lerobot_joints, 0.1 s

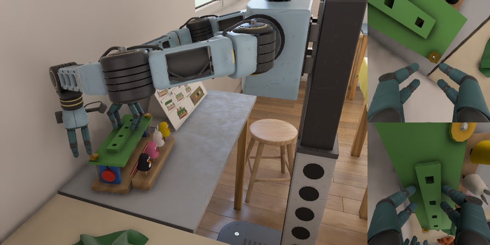R joints 77 -5 -94 51 -89 70 50, 514 106 125, -3 24 -97, -100 -9 1, 48, tips 18 -32 131, 19 32 131, -19 32 131, -19 -32 131. L joints 87 50 -101 79 -90 77 162, 541 308 148, 0 0 -100, -67 74 0, 36, tips 19 27 131, 19 -26 131, -19 -26 131, -19 26 131. Torso joints 727. Base. Camera -39 902 631, 34 -81 -47, -93 -37 -3
{"right_j1.pos": 77.4, "right_j2.pos": -4.9, "right_j3.pos": -93.5, "right_j4.pos": 51.1, "right_j5.pos": -88.6, "right_j6.pos": 69.5, "right_j7.pos": 49.6, "right_grip.pos": 43, "right_thumb_x.pos": 18.4, "right_thumb_y.pos": -32.3, "right_thumb_z.pos": 131.2, "right_index_x.pos": 18.6, "right_index_y.pos": 31.5, "right_index_z.pos": 131.0, "right_middle_x.pos": -18.6, "right_middle_y.pos": 31.6, "right_middle_z.pos": 131.2, "right_ring_x.pos": -18.6, "right_ring_y.pos": -31.6, "right_ring_z.pos": 131.0, "left_j1.pos": 86.9, "left_j2.pos": 49.8, "left_j3.pos": -100.8, "left_j4.pos": 79.2, "left_j5.pos": -89.6, "left_j6.pos": 76.6, "left_j7.pos": 161.6, "left_grip.pos": 33, "left_thumb_x.pos": 18.9, "left_thumb_y.pos": 26.5, "left_thumb_z.pos": 131.1, "left_index_x.pos": 18.6, "left_index_y.pos": -26.1, "left_index_z.pos": 131.3, "left_middle_x.pos": -18.6, "left_middle_y.pos": -25.7, "left_middle_z.pos": 131.0, "left_ring_x.pos": -18.6, "left_ring_y.pos": 25.9, "left_ring_z.pos": 131.3, "t1.pos": 727.1, "forward.pos": 0.0, "left.pos": 0.0, "turn_left.pos": 0.0}

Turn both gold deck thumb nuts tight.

{"right_j1.pos": 77.3, "right_j2.pos": -5.2, "right_j3.pos": -93.6, "right_j4.pos": 50.4, "right_j5.pos": -88.7, "right_j6.pos": 69.3, "right_j7.pos": 49.5, "right_grip.pos": 43, "right_thumb_x.pos": 18.0, "right_thumb_y.pos": -33.8, "right_thumb_z.pos": 131.8, "right_index_x.pos": 18.6, "right_index_y.pos": 31.8, "right_index_z.pos": 131.0, "right_middle_x.pos": -18.6, "right_middle_y.pos": 21.6, "right_middle_z.pos": 129.9, "right_ring_x.pos": -18.6, "right_ring_y.pos": -31.7, "right_ring_z.pos": 130.9, "left_j1.pos": 86.9, "left_j2.pos": 51.3, "left_j3.pos": -100.9, "left_j4.pos": 81.4, "left_j5.pos": -90.0, "left_j6.pos": 76.5, "left_j7.pos": 162.4, "left_grip.pos": 33, "left_thumb_x.pos": 19.2, "left_thumb_y.pos": 26.2, "left_thumb_z.pos": 131.0, "left_index_x.pos": 18.6, "left_index_y.pos": -26.7, "left_index_z.pos": 131.3, "left_middle_x.pos": -18.6, "left_middle_y.pos": -25.3, "left_middle_z.pos": 131.1, "left_ring_x.pos": -18.6, "left_ring_y.pos": 25.5, "left_ring_z.pos": 131.3, "t1.pos": 727.0, "forward.pos": 0.0, "left.pos": 0.0, "turn_left.pos": 0.0}
